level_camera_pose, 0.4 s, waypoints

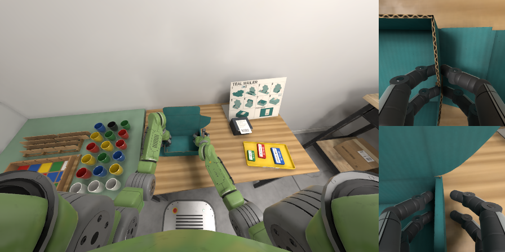R 75 759 461, -6 62 78, 100 4 4, 25, tips 18 -20 147, 18 21 147, -18 21 147, -18 -21 147. L -165 758 401, 0 100 0, -100 0 -3, 0, tips 20 3 143, 18 -11 147, -18 -8 144, -18 6 143. Base. Head 0 54. Camera 800, 0 81 58, 100 0 0
R519690365494562578600504504025t500500500i500500500m500500500r500500500 L459690350500600500400500497000t500500500i500500500m500500500r500500500 B500500500 E500500

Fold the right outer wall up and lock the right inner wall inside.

R520691365497562579600500504025t500501500r500501500 Lt500491495i499512496m500516492r500485492
